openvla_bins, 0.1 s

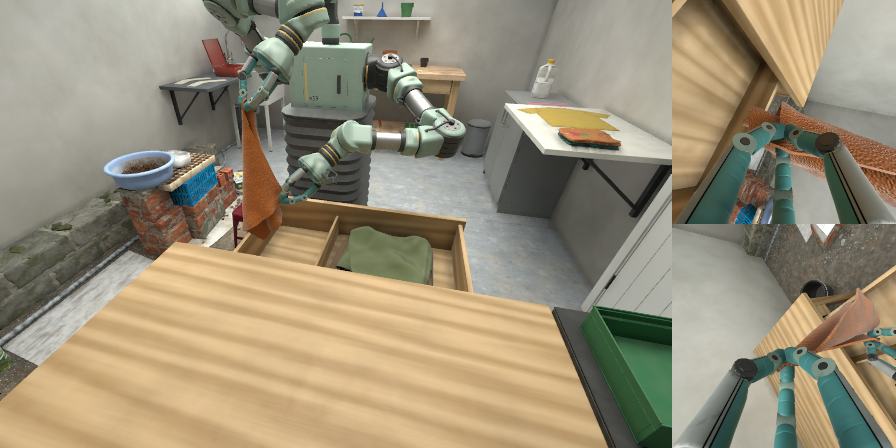R -204 -276 695, -61 79 9, 78 57 26, 0, tips 0 -4 148, 6 3 148, -8 9 147. L -140 -72 826, -73 68 -3, -16 -22 -96, 0, tips 0 6 147, 6 -2 147, -9 -7 148. Base. Camera 1358, 1 -82 -57

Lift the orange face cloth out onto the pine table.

127 128 128 130 122 126 93 128 128 128 128 128 128 128 128 128 130 128 127 125 130 128 93 128 128 128 128 128 128 128 128 128 128 128 128
